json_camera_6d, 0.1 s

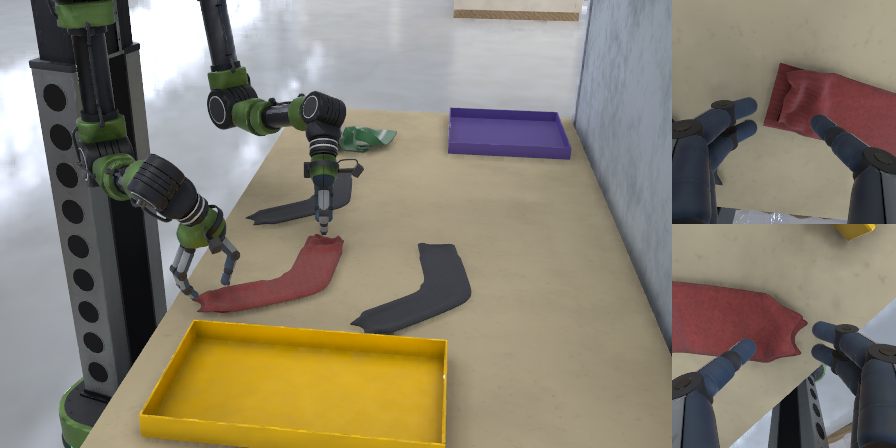R -237 111 1438, 3 89 45, -83 27 -48, 51, tips 0 -35 145, 12 34 146, -12 33 147. L -26 -7 1683, 0 92 40, 1 40 -92, 49, tips 0 33 146, 12 -32 147, -12 -32 147. Base. Camera 1571, 0 -90 -43
{"right": {"position": [-0.237, 0.111, 1.438], "rotation": [0.550, 0.361, -0.753, -0.835, 0.268, -0.481], "gripper": 0.051, "thumb": [0.000, -0.035, 0.145], "index": [0.012, 0.034, 0.146], "middle": [-0.012, 0.033, 0.147]}, "left": {"position": [-0.026, -0.007, 1.683], "rotation": [1.000, -0.003, 0.014, 0.014, 0.400, -0.916], "gripper": 0.049, "thumb": [0.000, 0.033, 0.146], "index": [0.012, -0.032, 0.147], "middle": [-0.012, -0.032, 0.147]}, "base": [0.000, 0.000, 0.000]}

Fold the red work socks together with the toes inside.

{"right": {"position": [-0.238, 0.121, 1.444], "rotation": [0.550, 0.361, -0.753, -0.835, 0.269, -0.481], "gripper": 0.052, "thumb": [0.000, -0.035, 0.145], "index": [0.012, 0.034, 0.146], "middle": [-0.012, 0.033, 0.147]}, "left": {"position": [-0.026, 0.003, 1.688], "rotation": [1.000, -0.001, 0.010, 0.010, 0.401, -0.916], "gripper": 0.049, "thumb": [0.000, 0.033, 0.145], "index": [0.012, -0.032, 0.146], "middle": [-0.012, -0.032, 0.147]}, "base": [0.000, 0.000, 0.000]}
